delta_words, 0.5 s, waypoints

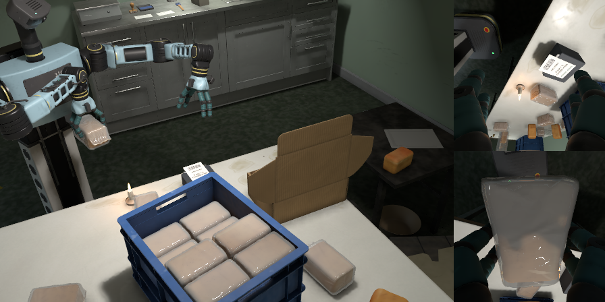R -579 832 1405, 0 100 0, 75 0 66, 76, tips 19 -44 131, 19 47 131, -19 47 131, -19 -45 131. L -172 801 1457, -21 94 -27, 78 0 -63, 112, tips 18 66 131, 19 -66 131, -19 -66 131, -19 66 131. Base. Camera 1064, -3 57 82, 100 6 0

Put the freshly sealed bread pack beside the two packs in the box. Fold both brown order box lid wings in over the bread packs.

R right 2 tipaway 0 close 15t500504500i500494500m500495500r500505500 L right 2 down 1 tipaway 0t500500500m500500500r500500500 B535548484
